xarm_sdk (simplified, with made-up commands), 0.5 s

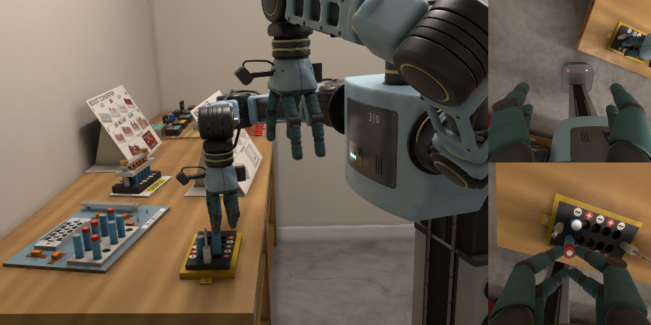R 388 -131 962, 0 0 -100, -3 -100 0, 13, tips 19 -14 130, 19 15 131, -19 6 127, -19 -6 128. L 308 102 1187, 0 0 -100, 0 -100 0, 112, tips 19 66 131, 19 -66 131, -19 -66 131, -19 66 131. Base. Camera 586 878 1390, -23 -93 -28, -97 26 -5
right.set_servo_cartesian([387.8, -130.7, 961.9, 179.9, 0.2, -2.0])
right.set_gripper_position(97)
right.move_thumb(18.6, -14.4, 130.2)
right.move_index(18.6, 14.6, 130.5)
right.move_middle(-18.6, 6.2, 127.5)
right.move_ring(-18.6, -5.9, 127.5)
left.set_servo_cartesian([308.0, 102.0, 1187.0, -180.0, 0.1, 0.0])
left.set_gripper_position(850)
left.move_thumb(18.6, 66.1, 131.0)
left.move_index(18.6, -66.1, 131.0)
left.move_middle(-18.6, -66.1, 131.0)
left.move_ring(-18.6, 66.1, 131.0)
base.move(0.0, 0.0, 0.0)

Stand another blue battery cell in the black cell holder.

right.set_servo_cartesian([388.6, -131.0, 936.2, 180.0, 0.1, -2.0])
right.set_gripper_position(0)
right.move_thumb(18.6, -5.2, 126.8)
right.move_index(18.6, -0.1, 124.1)
right.move_middle(-18.6, 0.3, 124.5)
right.move_ring(-18.6, 0.4, 124.6)
left.set_servo_cartesian([307.9, 102.0, 1187.0, -180.0, 0.1, 0.0])
